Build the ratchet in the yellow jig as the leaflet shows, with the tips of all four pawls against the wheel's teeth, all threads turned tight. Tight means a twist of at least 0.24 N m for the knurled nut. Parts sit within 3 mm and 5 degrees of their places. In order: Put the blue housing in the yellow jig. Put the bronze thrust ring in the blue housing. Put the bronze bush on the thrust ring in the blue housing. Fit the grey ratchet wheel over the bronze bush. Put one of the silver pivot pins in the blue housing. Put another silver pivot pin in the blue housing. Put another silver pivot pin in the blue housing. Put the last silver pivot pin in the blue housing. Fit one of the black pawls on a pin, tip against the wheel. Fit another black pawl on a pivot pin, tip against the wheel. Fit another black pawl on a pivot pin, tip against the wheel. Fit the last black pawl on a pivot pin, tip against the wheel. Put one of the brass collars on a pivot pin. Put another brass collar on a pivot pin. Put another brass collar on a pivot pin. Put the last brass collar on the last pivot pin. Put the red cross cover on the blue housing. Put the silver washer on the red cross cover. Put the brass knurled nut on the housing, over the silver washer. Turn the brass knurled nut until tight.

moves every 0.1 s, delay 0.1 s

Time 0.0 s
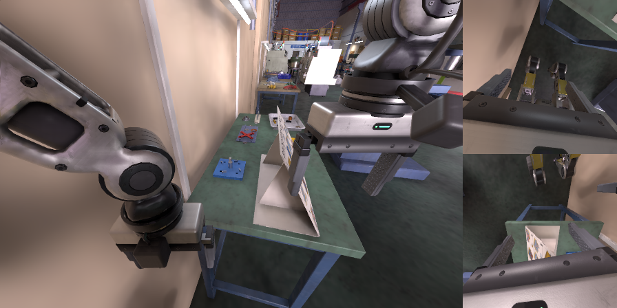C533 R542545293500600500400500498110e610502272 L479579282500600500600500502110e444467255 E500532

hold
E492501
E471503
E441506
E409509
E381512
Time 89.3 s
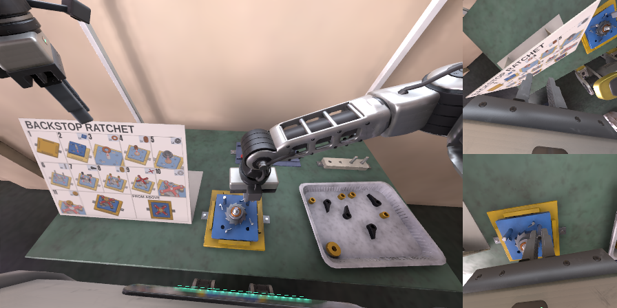C551 R516610297501600499600499502009e583530300 L432546310500600500564500423030e382508261 E504550

R500504500
R500504500
R500505500
R500504500
R500503500
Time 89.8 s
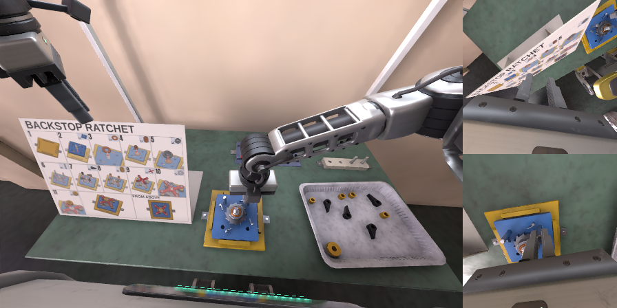C551 R516612297501600499600499502009e583531300 L432546310500600500564500423030e382508261 E504550

hold
hold
hold
R500500500500500500510
hold
hold
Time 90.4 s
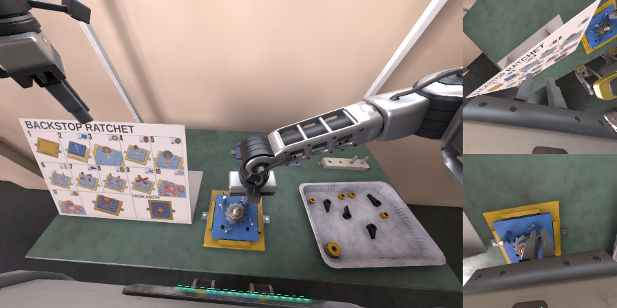C551 R516613297501600499600499502018e583532300 L432546310500600500564500423030e382508261 E504550

hold
R500493500
R500480500
R506474503
R517477507
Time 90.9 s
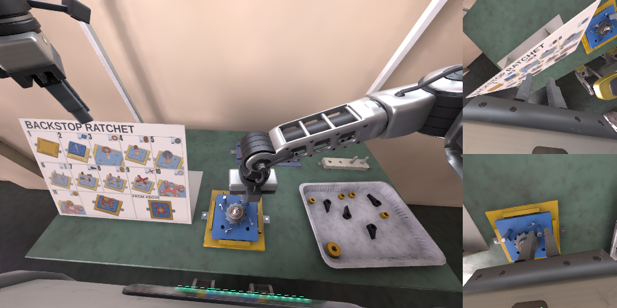C551 R516609297501600499600499502019e583530300 L432546310500600500564500423030e382508261 E504550

R529484512
R540491516
R546496519
R548499520
R549500520e533496474
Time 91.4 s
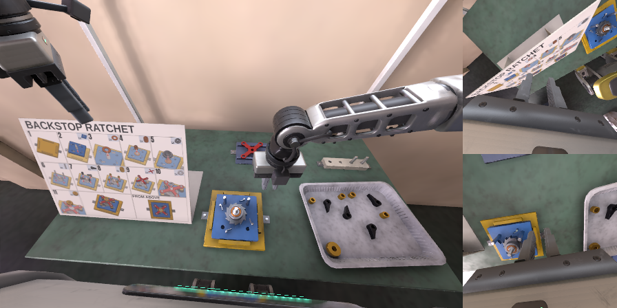C551 R533601304500600499600500502019e600525291 L432546310500600500564500423030e382508261 E504550

R549500520e529496474
R548500520500500500503
R548501519
R548500520
R548500520
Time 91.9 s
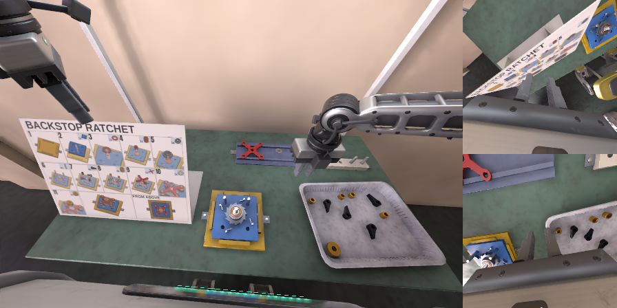C551 R559602315500600499600500502022e616524277 L432546310500600500564500423030e382508261 E504550

R548500520
R548500520
R548500520
R548500519e504499493
R548501519
